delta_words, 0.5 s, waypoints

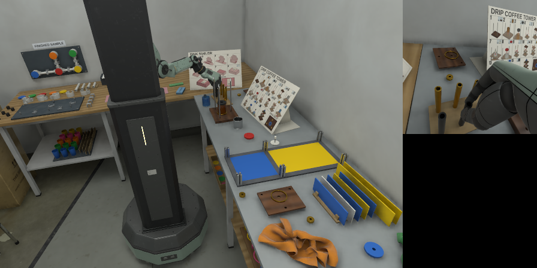R 51 772 1824, 14 93 35, 93 0 -38, 0, tips 19 44 148, 21 71 150, 8 53 81, -13 49 73. Base. Camera 885, -4 54 84, 100 7 0

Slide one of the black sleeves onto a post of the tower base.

R left 4 up 104 near 28 ccw 5 tipright 2t502515495i502485495m500501495r500502495 B500500500
